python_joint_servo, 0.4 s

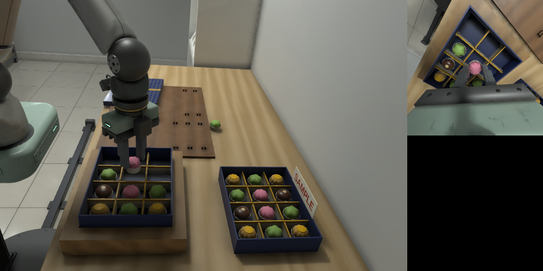R joints -1 19 -35 115 14 50 2, 420 -212 102, 0 1 -100, 70 71 0, 33. Torso joints 448. Base. Camera 491 -796 528, 12 84 -52, 99 -8 8
arm.servo_j([-0.018, 0.329, -0.619, 2.011, 0.250, 0.880, 0.042])
arm.gripper.move(0.033)
torso.move(0.448)
base.move(0.000, 0.000, 0.000)

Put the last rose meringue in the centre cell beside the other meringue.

arm.servo_j([0.008, 0.380, -0.590, 2.046, 0.295, 0.798, 0.006])
arm.gripper.move(0.032)
